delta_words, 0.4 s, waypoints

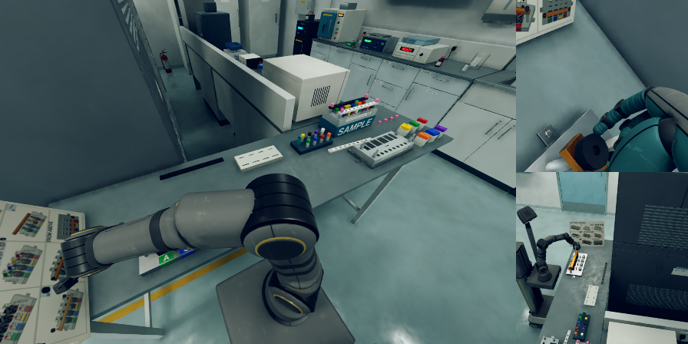R -345 481 184, -1 100 0, -58 0 82, 24, tips 11 14 104, 17 64 105, 6 37 60. Base. Camera 585, 0 72 70, 100 0 0

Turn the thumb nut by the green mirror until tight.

R up 1 tipaway 1 ccw 43t501500500i496500500m500500502 B500500500
